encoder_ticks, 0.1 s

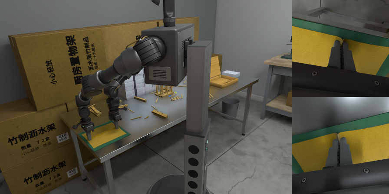R joints 62 -12 -121 47 -54 -5 93, 475 10 778, 0 0 -100, -89 46 0, 2. L joints 64 6 -117 37 -51 5 12, 576 198 778, 1 0 -100, 89 -46 0, 3. Torso joints 900. Base. Camera -320 1070 1549, 41 -82 -39, -90 -42 -7
2754,1912,674,2582,1432,1993,3102,2,2772,2117,714,2471,1468,2104,2186,3,900,0,0,2048

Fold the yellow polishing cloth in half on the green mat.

2750,1910,671,2572,1435,1997,3096,0,2767,2110,710,2454,1471,2113,2181,6,899,0,0,2048
